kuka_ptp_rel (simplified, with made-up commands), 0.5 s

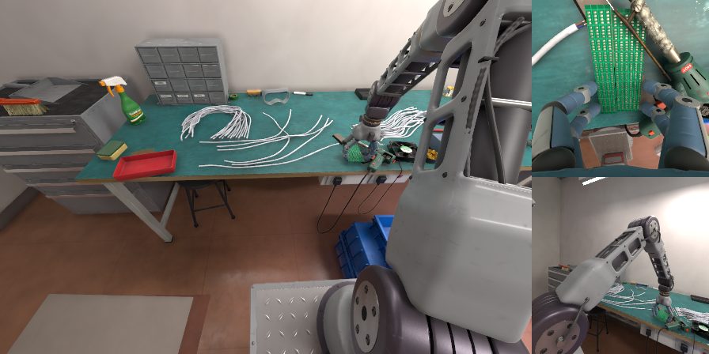R joints 21 42 94 -2 43 78, 872 -222 774, -1 -2 -100, -13 -99 2, 63, tips 18 -40 147, 18 39 146, -18 39 147, -18 -39 147. Torso joints 303. Base. Camera 321 186 1272, 66 -3 -75, -5 -100 0

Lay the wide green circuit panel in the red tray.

PTP_REL {A1 -0.02, A2 -0.02, A3 0.11, A4 -0.01, A5 -0.08, A6 0.03}
GRIP(51.2)
SET_thumb({thumb_x 0.0, thumb_y 7.0, thumb_z -0.3})
SET_index({index_x 0.0, index_y -7.8, index_z -0.5})
SET_middle({middle_x 0.0, middle_y -7.8, middle_z -0.3})
SET_ring({ring_x 0.0, ring_y 7.6, ring_z -0.1})
